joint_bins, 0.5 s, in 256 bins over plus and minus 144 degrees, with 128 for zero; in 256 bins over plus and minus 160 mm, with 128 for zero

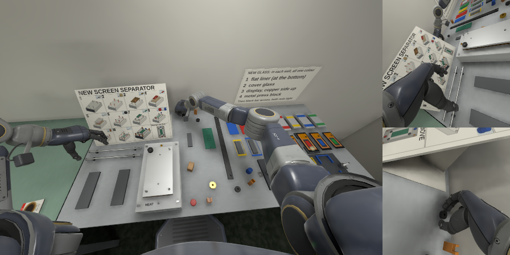R joints 8 71 -90 41 81 -35 -33, 693 -15 21, 27 -16 -95, 51 86 0, 33, tips 15 23 124, 23 71 125, 6 71 125, -10 40 66, -21 39 60. L joints 85 55 -57 101 85 -99 -44, 393 360 173, 0 0 -100, -65 76 0, 86, tips 15 4 125, 23 -97 126, 7 -97 125, -10 -40 66, -22 -39 60. Torso joints 569. Base. Head -6 52. Camera 109 -6 623, 62 -6 -79, -10 -99 0

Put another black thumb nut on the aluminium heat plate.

128 128 128 127 129 128 127 52 128 133 128 128 124 128 128 123 128 128 128 128 128 128 128 128 128 128 128 128 128 128 228 128 128 128 128 128 128 128 128 128 128 128 128 128 128 128 128 128 128 128 128 128
